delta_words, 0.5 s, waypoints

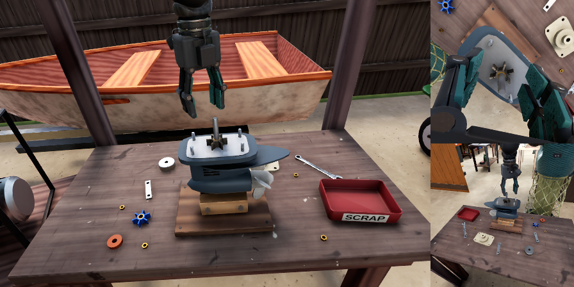R -44 228 499, 0 100 0, 87 0 49, 58. Base. Camera 553, -4 56 83, 100 7 0

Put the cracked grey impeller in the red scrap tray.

R right 24 near 25 ccw 1
